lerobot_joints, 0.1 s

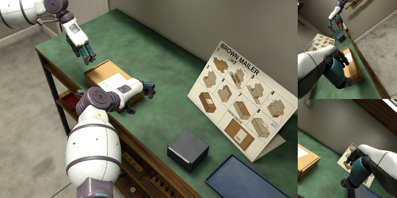R joints 71 65 -59 124 20 -61 67, 726 -276 1049, 42 -1 -91, 91 1 42, 63, tips 21 16 153, 30 99 155, 6 100 155. L joints 84 43 -61 91 95 -71 -49, 748 130 1010, 9 0 -100, -6 100 -1, 52, tips 21 -22 153, 30 -94 154, 6 -94 155. Torso joints 501. Base. Camera 243 -848 1866, 46 50 -73, 73 -69 -1
{"right_j1.pos": 71.4, "right_j2.pos": 65.2, "right_j3.pos": -59.4, "right_j4.pos": 124.0, "right_j5.pos": 19.8, "right_j6.pos": -61.1, "right_j7.pos": 66.7, "right_grip.pos": 53, "right_thumb_x.pos": 20.9, "right_thumb_y.pos": 16.4, "right_thumb_z.pos": 153.5, "right_index_x.pos": 29.7, "right_index_y.pos": 99.1, "right_index_z.pos": 154.7, "right_middle_x.pos": 6.2, "right_middle_y.pos": 99.8, "right_middle_z.pos": 154.6, "left_j1.pos": 84.5, "left_j2.pos": 42.8, "left_j3.pos": -61.3, "left_j4.pos": 91.1, "left_j5.pos": 94.9, "left_j6.pos": -70.6, "left_j7.pos": -48.5, "left_grip.pos": 43, "left_thumb_x.pos": 21.3, "left_thumb_y.pos": -22.1, "left_thumb_z.pos": 153.3, "left_index_x.pos": 30.0, "left_index_y.pos": -94.0, "left_index_z.pos": 154.2, "left_middle_x.pos": 5.6, "left_middle_y.pos": -94.1, "left_middle_z.pos": 154.5, "t1.pos": 501.2, "forward.pos": 0.0, "left.pos": 0.0, "turn_left.pos": 0.0}

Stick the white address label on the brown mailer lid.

{"right_j1.pos": 71.3, "right_j2.pos": 65.1, "right_j3.pos": -59.5, "right_j4.pos": 124.0, "right_j5.pos": 19.7, "right_j6.pos": -61.3, "right_j7.pos": 66.7, "right_grip.pos": 52, "right_thumb_x.pos": 21.0, "right_thumb_y.pos": 16.5, "right_thumb_z.pos": 153.5, "right_index_x.pos": 29.6, "right_index_y.pos": 98.8, "right_index_z.pos": 154.7, "right_middle_x.pos": 6.2, "right_middle_y.pos": 99.8, "right_middle_z.pos": 154.6, "left_j1.pos": 83.6, "left_j2.pos": 48.7, "left_j3.pos": -59.3, "left_j4.pos": 93.1, "left_j5.pos": 96.3, "left_j6.pos": -71.4, "left_j7.pos": -49.8, "left_grip.pos": 52, "left_thumb_x.pos": 21.2, "left_thumb_y.pos": -17.4, "left_thumb_z.pos": 153.2, "left_index_x.pos": 30.0, "left_index_y.pos": -99.5, "left_index_z.pos": 154.2, "left_middle_x.pos": 5.7, "left_middle_y.pos": -99.7, "left_middle_z.pos": 154.5, "t1.pos": 501.4, "forward.pos": 0.0, "left.pos": -0.1, "turn_left.pos": 0.0}
